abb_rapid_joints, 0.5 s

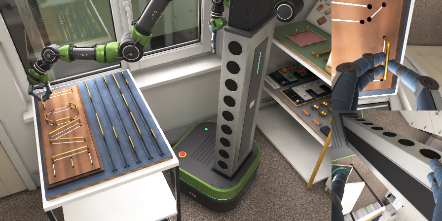R joints 0 -51 143 -160 92 3, 67 -144 910, -65 27 -71, -76 -20 62, 126, tips 0 -75 146, 12 74 147, -12 74 147. L joints 37 26 67 -22 -47 -150, 573 644 856, 10 14 -98, 51 84 18, 1, tips 0 9 145, 12 -9 146, -12 -9 147. Torso joints 661. Base. Camera -614 1145 1754, 49 -56 -67, -78 -62 -5
T_ROB_R: MoveAbsJ [-0.5,-50.9,143.2,-160.4,92.2,2.8], vmax, fine, tool0;
T_ROB_R: g_MoveTo 126.1;
T_ROB_R: Set_thumb [0.0,-74.9,145.6];
T_ROB_R: Set_index [11.5,73.6,146.7];
T_ROB_R: Set_middle [-11.5,73.6,146.7];
T_ROB_L: MoveAbsJ [37.3,26.5,66.6,-21.9,-46.8,-150.0], vmax, fine, tool0;
T_ROB_L: g_MoveTo 1.1;
T_ROB_L: Set_thumb [0.0,9.4,144.8];
T_ROB_L: Set_index [11.5,-8.9,146.3];
T_ROB_L: Set_middle [-11.5,-8.7,146.5];
Set_torso [661.2];
Set_base [0.0,0.0,0.0];

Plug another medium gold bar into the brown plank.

T_ROB_R: MoveAbsJ [-0.6,-50.9,143.2,-160.4,92.2,2.9], vmax, fine, tool0;
T_ROB_L: MoveAbsJ [37.3,26.6,65.0,-22.4,-45.5,-149.2], vmax, fine, tool0;
T_ROB_L: g_MoveTo 0.4;
T_ROB_L: Set_thumb [0.0,4.9,142.8];
T_ROB_L: Set_index [11.5,-4.8,144.3];
T_ROB_L: Set_middle [-11.5,-4.6,144.5];
Set_base [0.0,-0.1,0.0];
